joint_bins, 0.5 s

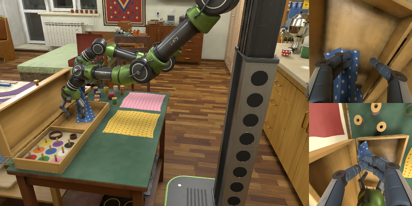R joints -10 26 83 -8 -55 -166, 733 -113 933, 24 6 -97, -97 2 -24, 0, tips 0 8 139, 12 15 144, -12 17 144. L joints -20 38 48 -24 -53 -137, 716 30 817, 0 -3 -100, 97 23 0, 43, tips 0 31 145, 12 -29 147, -12 -29 147. Torso joints 637. Base. Camera 178 1027 1371, 11 -90 -42, -99 -13 1

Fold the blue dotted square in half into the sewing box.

128 128 128 128 128 128 0 128 128 128 128 128 128 128 128 128 127 130 124 126 130 132 87 128 127 128 128 128 128 128 128 128 128 128 128 128
